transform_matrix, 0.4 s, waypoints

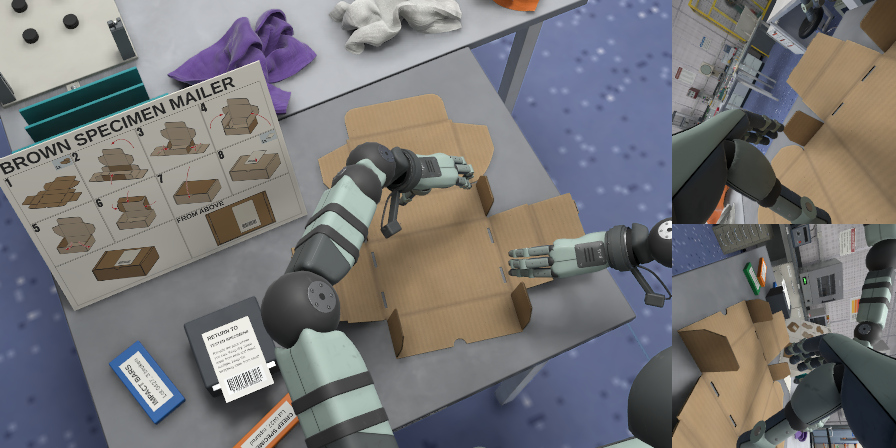R 424 -129 118, 43 26 -87, -4 96 27, 81, tips 13 -17 100, 18 91 103, 4 88 105, -11 87 102. L 591 -17 100, 12 -13 -99, 1 99 -13, 81, tips 12 18 99, 18 -89 104, 3 -91 104, -11 -91 101. Base. Camera 78 273 1287, 39 -9 -92, -27 -96 -2
right matrix: -0.902 -0.037 0.429 0.424 0.084 0.962 0.259 -0.129 -0.423 0.270 -0.865 0.118; gripper: 0.081; thumb: 0.013 -0.017 0.100; index: 0.018 0.091 0.103; middle: 0.004 0.088 0.105; ring: -0.011 0.087 0.102
left matrix: -0.993 0.008 0.118 0.591 -0.007 0.992 -0.126 -0.017 -0.118 -0.126 -0.985 0.100; gripper: 0.081; thumb: 0.012 0.018 0.099; index: 0.018 -0.089 0.104; middle: 0.003 -0.091 0.104; ring: -0.011 -0.091 0.101
base: 0.000 0.000 0.000

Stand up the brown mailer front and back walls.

right matrix: -0.852 -0.046 0.522 0.403 0.063 0.980 0.190 -0.113 -0.520 0.195 -0.832 0.102; gripper: 0.067; thumb: 0.013 -0.004 0.105; index: 0.017 0.074 0.106; middle: 0.004 0.071 0.106; ring: -0.011 0.070 0.102
left matrix: -0.999 0.028 -0.031 0.596 0.032 0.987 -0.159 0.050 0.026 -0.160 -0.987 0.101; gripper: 0.070; thumb: 0.012 0.007 0.104; index: 0.018 -0.073 0.106; middle: 0.004 -0.073 0.105; ring: -0.011 -0.073 0.102
